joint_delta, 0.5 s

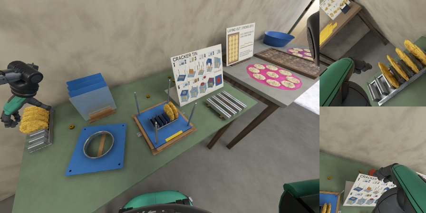R joints 111 28 -51 84 66 -115 44, 509 -131 553, 0 0 -100, 100 0 0, 96, tips 15 -12 123, 21 106 124, 4 106 125, -13 107 122, -28 104 102. L joints 107 59 -119 81 70 -96 131, 494 493 142, 0 1 -100, 33 -95 -1, 96, tips 15 18 120, 21 -108 123, 4 -112 122, -12 -113 118, -28 -110 98. Torso joints 273. Base. Head -7 42. Camera 123 -10 546, 67 -9 -74, -12 -99 1

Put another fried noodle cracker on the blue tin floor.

R501500500499500500500500 L474488487363531537469500t501500500i500497498m500500500r500500500l500499500 B500500500 E500499
